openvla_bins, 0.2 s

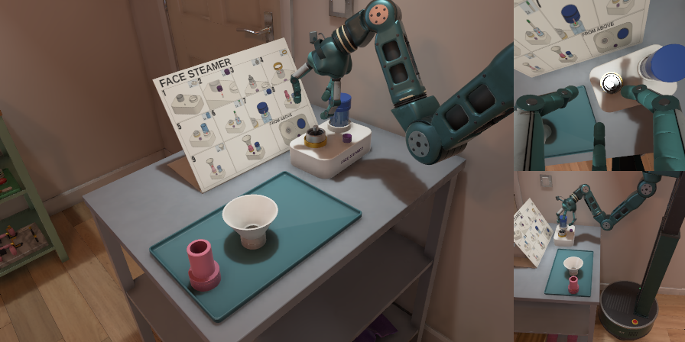R 142 -164 981, -18 70 69, 97 23 2, 71, tips 0 -44 152, 38 22 153, -38 22 152. Base. Camera 601, -9 -83 -55

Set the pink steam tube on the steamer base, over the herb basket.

106 148 104 138 115 130 122 128 128 128 128 128 128 128 128 128 128 128 128
